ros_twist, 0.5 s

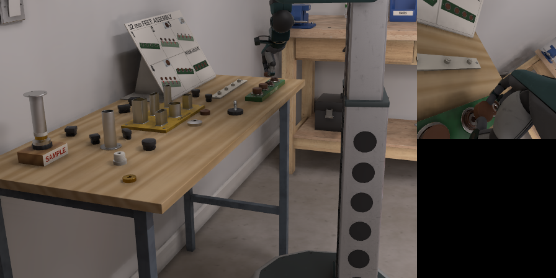R 213 -365 53, 0 -1 -100, 35 -94 1, 15, tips 18 25 107, 17 67 108, 7 45 63. Base. Camera 8 1684 504, 20 -93 -32, -98 -20 -4

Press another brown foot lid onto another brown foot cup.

twist: {linear: {x: -0.001, y: 0.002, z: -0.016}, angular: {x: 0.03, y: 0.04, z: 0.04}}
gripper: {position: 0.000}
thumb: {thumb_x: 0.000, thumb_y: 0.000, thumb_z: 0.000}
index: {index_x: 0.000, index_y: 0.000, index_z: 0.000}
middle: {middle_x: 0.000, middle_y: 0.000, middle_z: 0.000}
cmd_vel: {linear: {x: 0.000, y: 0.000}, angular: {z: 0.000}}
